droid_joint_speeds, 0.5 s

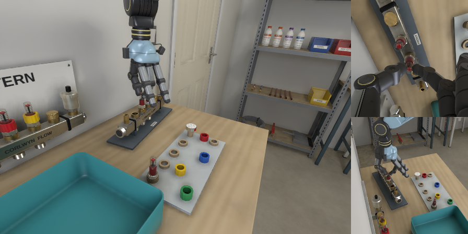R joints -11 52 -27 80 26 54 167, 848 -69 146, 0 0 -100, -99 17 0, 9, tips 0 -18 175, 30 103 174, 0 15 177, -30 105 173. Torso joints 623. Camera 383 385 378, 50 -74 -45, -80 -59 7

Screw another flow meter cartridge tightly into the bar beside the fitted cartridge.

[0.00, 0.00, 0.00, 0.00, 0.00, 0.00, 0.00, 0.92, 0.000, -0.020, 0.007, 0.000, -0.010, 0.005, 0.000, 0.031, 0.012, 0.000, -0.005, 0.005, 0.000]
